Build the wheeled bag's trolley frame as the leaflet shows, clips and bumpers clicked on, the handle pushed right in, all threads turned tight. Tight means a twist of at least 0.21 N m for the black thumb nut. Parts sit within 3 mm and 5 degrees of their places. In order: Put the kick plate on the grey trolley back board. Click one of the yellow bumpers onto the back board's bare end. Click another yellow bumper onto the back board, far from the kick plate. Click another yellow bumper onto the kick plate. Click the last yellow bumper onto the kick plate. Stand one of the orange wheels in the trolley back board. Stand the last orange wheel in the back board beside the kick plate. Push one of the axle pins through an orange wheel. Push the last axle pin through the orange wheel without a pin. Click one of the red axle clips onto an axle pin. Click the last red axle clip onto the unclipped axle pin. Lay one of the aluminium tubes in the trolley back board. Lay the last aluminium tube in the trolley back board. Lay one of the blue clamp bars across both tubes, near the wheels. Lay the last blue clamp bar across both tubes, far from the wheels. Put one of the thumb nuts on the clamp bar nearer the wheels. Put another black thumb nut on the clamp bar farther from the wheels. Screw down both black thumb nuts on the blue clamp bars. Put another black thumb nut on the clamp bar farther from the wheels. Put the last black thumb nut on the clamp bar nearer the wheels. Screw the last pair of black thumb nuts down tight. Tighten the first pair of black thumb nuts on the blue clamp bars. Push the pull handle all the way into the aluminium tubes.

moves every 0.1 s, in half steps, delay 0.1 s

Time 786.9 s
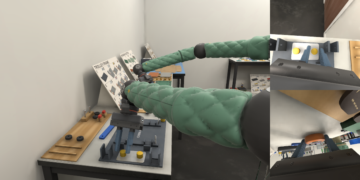C517 R524601576543564436583500555063e625533613 L481598392481585450407500536031e549530307

L483442475510500498500e507478486
R502492496 L468440451520500493500e520478465
R499474488 L457442434526500489500e528484455
R495456474502498502500e479490489 L453448428530500489500e526490457
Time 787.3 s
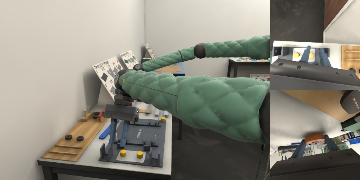C517 R524601575543564436583500555063e625533613 L476586386484589458407500536031e552526302

R485458439506496504500e469486483 L449448426532500489500
R474472401510494508500e455486474 L449448426532500489500
R469488379517490511500e438490465 L447452426532500489500
R467488379521486517500e438484463 L449450430530500489500
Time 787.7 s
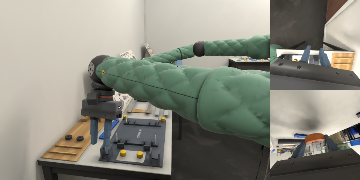C517 R521595561542569441581500558063e622529611 L465576371492597479407500536031e559523292

R464488375525484521500e432478457 L451450432528500489500
R467492377527484523500 L459458440524500491500
R465488377527484523500 L470476455518500495500
R467490379525484525500e423478443 L485500473
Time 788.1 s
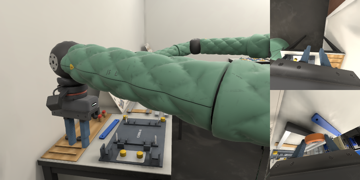C517 R513593535537584460574500567063e611524605 L455568357499600497407500536031e562521288

R465488379523482525500e421474435 L494508490502500500500
R465488383523482525500e423474431 L500504500
R463488380523482527500e421474423
R463488382521484527500
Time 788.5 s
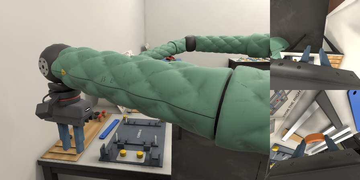C517 R505592510525595479565499576063e597518594 L454569355500600500407500536031e562523288

R463486380519484529500
R463484378519482529500
R463486380519482529500e426474401
R463486380519484529500
